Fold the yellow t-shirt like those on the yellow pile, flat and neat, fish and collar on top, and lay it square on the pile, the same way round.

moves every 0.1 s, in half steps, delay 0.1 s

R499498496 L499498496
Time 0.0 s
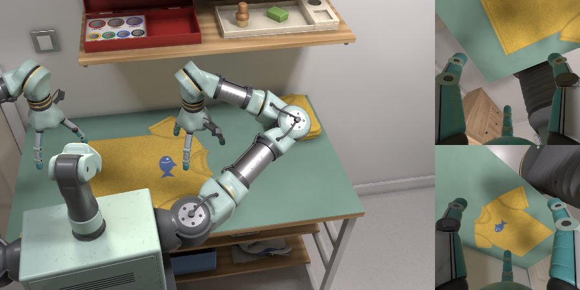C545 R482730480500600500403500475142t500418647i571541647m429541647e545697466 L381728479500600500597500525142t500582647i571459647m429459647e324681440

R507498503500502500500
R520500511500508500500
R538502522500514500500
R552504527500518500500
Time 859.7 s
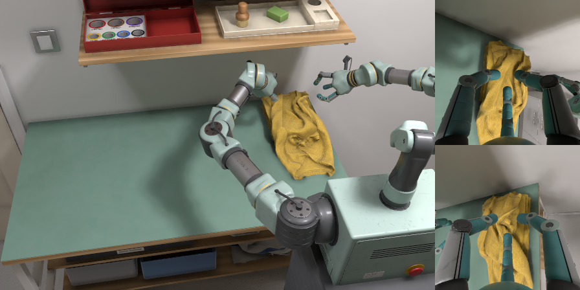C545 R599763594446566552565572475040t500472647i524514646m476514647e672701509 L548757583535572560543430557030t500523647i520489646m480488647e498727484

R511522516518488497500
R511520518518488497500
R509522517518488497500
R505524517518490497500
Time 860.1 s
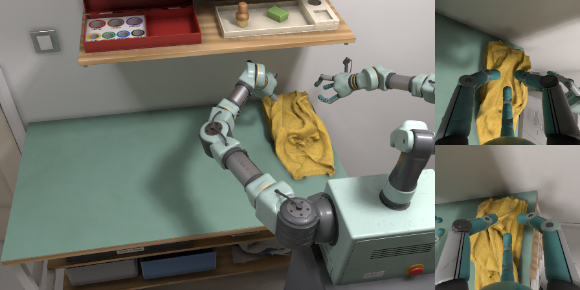C545 R601767598444562555567573487040t500472647i524514646m476514647e674708510 L548757583535572560543430557030t500523647i520489646m480488647e498727484

R503522518516490497500
R501522518514492498500
R501520516510494498500
R499520514508496499500
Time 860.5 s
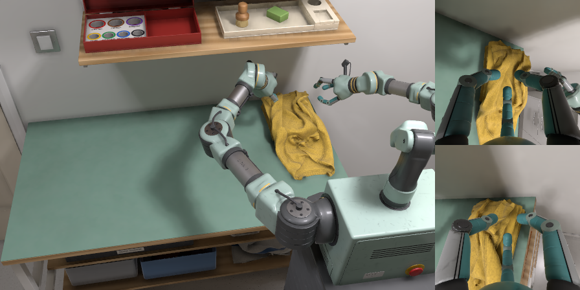C545 R602771602442558557569572498040t500472647i524514646m476514647e674716511 L548757583535572560543430557030t500523647i520489646m480488647e498727484

R497520515506498499500
R492520514
R486520511
R479518508
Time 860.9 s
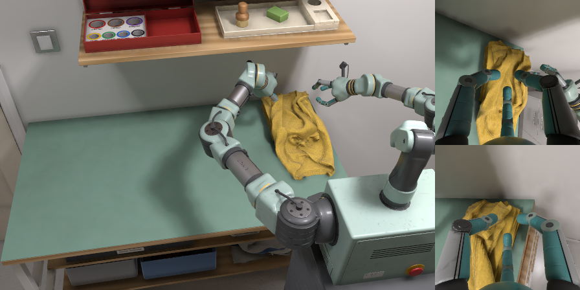C545 R601775605441557557570572501040t500472647i524514646m476514647e672723511 L548757583535572560543430557030t500523647i520489646m480488647e498727484

R471514507
R469510508
R471504507
R473500507
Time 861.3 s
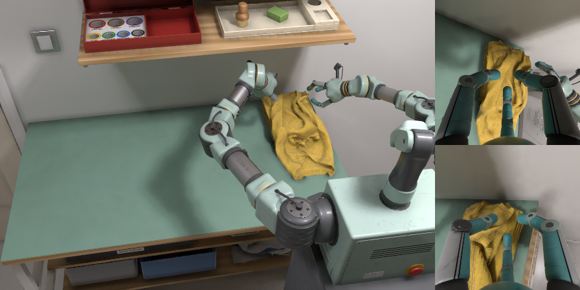C545 R596778607441557557570572501040t500472647i524514646m476514647e665727512 L548757583535572560543430557030t500523647i520489646m480488647e498727484

R477496508
R477496508
R481496507
R483496505
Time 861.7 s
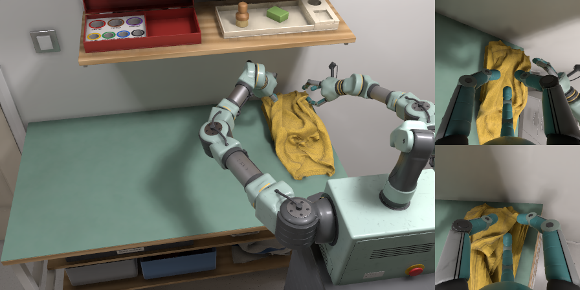C545 R592778610441557557570572501040t500472647i524514646m476514647e658730513 L548757583535572560543430557030t500523647i520489646m480488647e498727484

R486496502
R488496500
hold
R497496494
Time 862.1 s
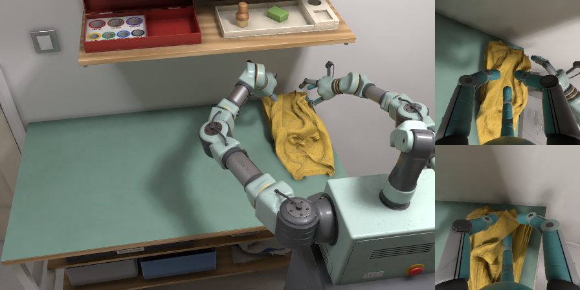C545 R589778611441557558570572501040t500472647i524514646m476514647e652731513 L548757583535572560543430557030t500523647i520489646m480488647e498727484

hold
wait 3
R503494491
hold
hold
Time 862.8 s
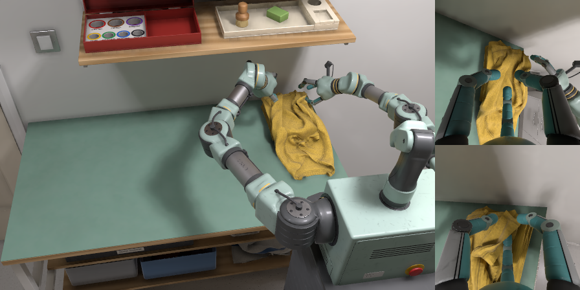C545 R589778611441557558570572501040t500472647i524514646m476514647e651732513 L548757583535572560543430557030t500523647i520489646m480488647e498727484

R503494491
hold
hold
R499496492t500504500i497498500m504498500
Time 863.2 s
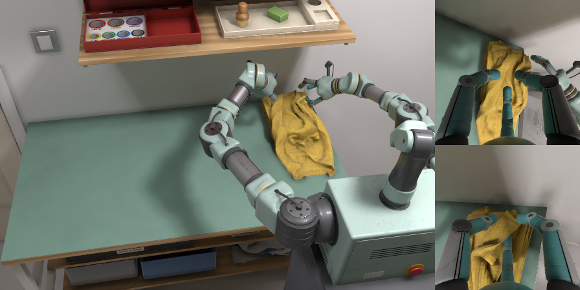C545 R589778611441557558570572501040t500472647i524514646m476514647e652731513 L548757583535572560543430557030t500523647i520489646m480488647e498727484

R497498492t500505500i496498500m505497500
R495500493t500505500i496498500
R495502493t500505500i496498500m505497500
R492502491t500505500i496498500m505497500
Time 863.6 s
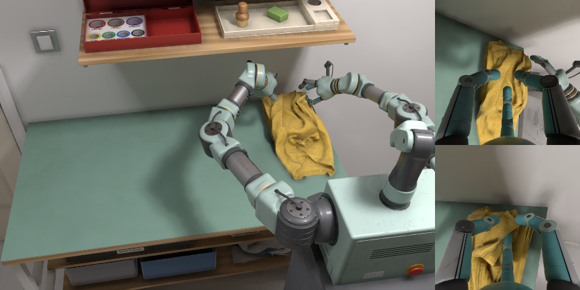C545 R589778611441557558570572501031t500477646i521512646m480512647e651732513 L548757583535572560543430557030t500523647i520489646m480488647e498727484

R492502489500498500500t500505500i496498500m505497500
R492500489t500505500i496498500m505497500
R494500489t500505500i496498500m505497500
Rt500505500i496497500m505497500
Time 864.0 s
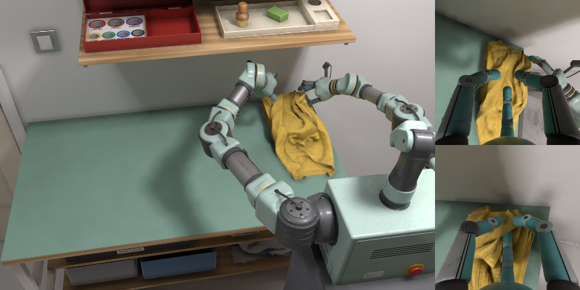C545 R587780611441557557570572501019t500483647i516510647m486509647e649733513 L548757583535572560543430557030t500523647i520489646m480488647e498727484

R500500488t500505500i496497500m505497499
R502500487t500505500i496497500m505497499
R504500487t500505500i495498500m505497500
R502498487t500505500i495498500
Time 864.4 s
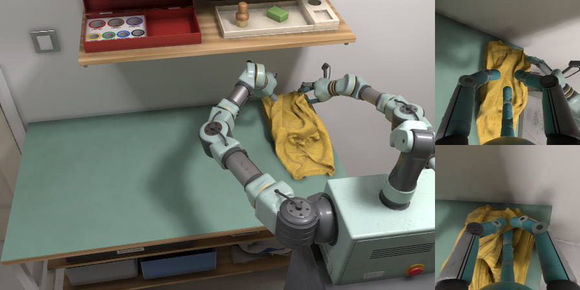C545 R586780610441557557570572501007t500489647i512507647m491505647e650733513 L548757583535572560543430557030t500523647i520489646m480488647e498727484

R502498487t500505500i495497500m505497500
Rt500506500i495497500m506496499
Rt500508499i494496499m503497498
Rt500503498i492496498
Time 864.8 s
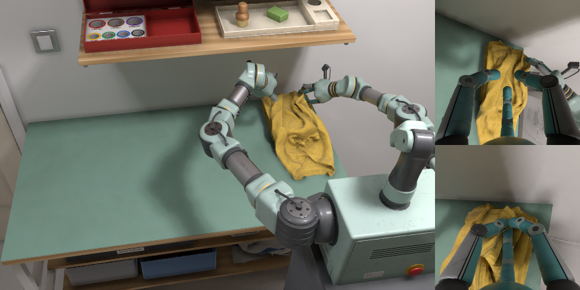C545 R586781609441557557570572501003t500492649i509505648m492505649e651732513 L548757583535572560543430557030t500523647i520489646m480488647e498727484

Rt500504498i495497498m506496497
Rt500515492i484490489m518488489
Rt500524486i474485479m530483478
Rt500531479i467481469m537479468
hold
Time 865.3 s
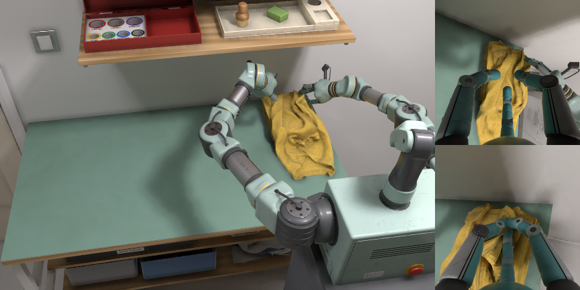C545 R586781609441557557570572501000t500493648i507504648m492505649e651732513 L548757583535572560543430557030t500523647i520489646m480488647e498727484

hold
hold
R503494493504498497500
R505490493507496495500
R507488495511494492500
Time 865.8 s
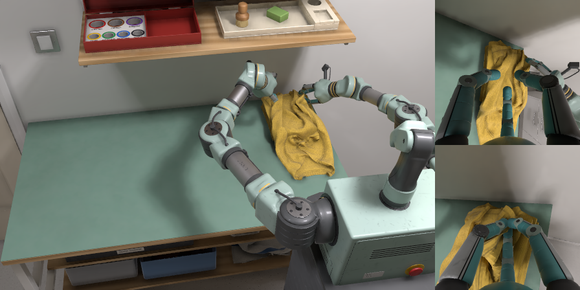C545 R587781609441557557570571502000t500493648i506504648m492505649e651732513 L548757583535572560543430557030t500523647i520489646m480488647e498727484

R507486495512492490500
R507486495514490487500
R507482495516488487500
R507482495518486485500
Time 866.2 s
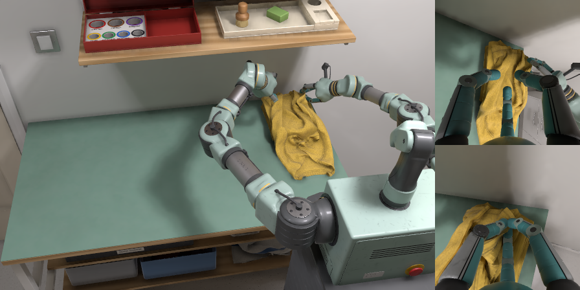C545 R588779610442556558574566511000t500493648i506504648m492505649e653731513 L548757583535572560543430557030t500523647i520489646m480488647e498727484

R505480495520486484500
R505480495519484482500
R505482495521484482500
R503484495523484482500
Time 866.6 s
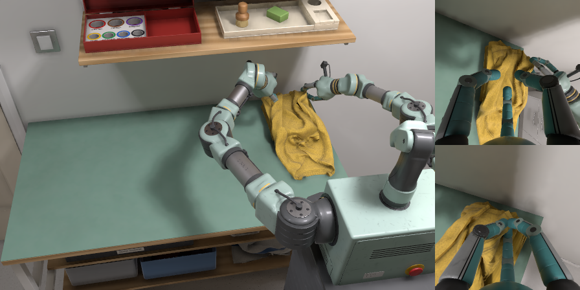C545 R588776610442556559579556525000t500493648i506504648m492505649e655730513 L548757583535572560543430557030t500523647i520489646m480488647e498727484

R503484495525484479500
R501486496524482477500i468481470
R499486496526480477500m536479468
R497488494526480477500
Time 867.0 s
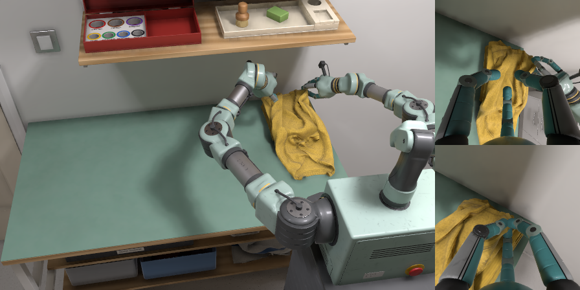C545 R589775611443554561582542540000t500493648i506503648m491505649e656728513 L548757583535572560543430557030t500523647i520489646m480488647e498727484

R495488495528480475500i468482471
R493488493530480474500
R489488494532480472500
R484490493530480472500
